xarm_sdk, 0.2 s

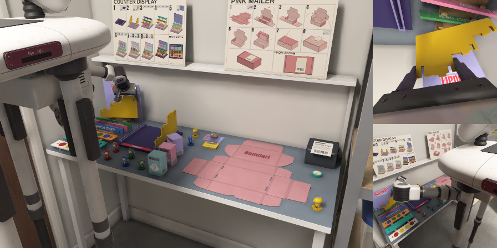R 833 254 166, 57 28 -77, -41 91 3, 85. Base. Camera -439 -775 737, 80 43 -41, 46 -89 -4
arm.set_servo_cartesian([833.4, 254.2, 165.5, 177.8, 39.5, -157.5])
arm.set_gripper_position(654)
base.move(0.0, 0.0, 0.0)

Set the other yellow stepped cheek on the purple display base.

arm.set_servo_cartesian([822.2, 231.6, 173.4, 177.4, 40.1, -139.2])
arm.set_gripper_position(538)
base.move(-0.2, -0.2, 0.0)
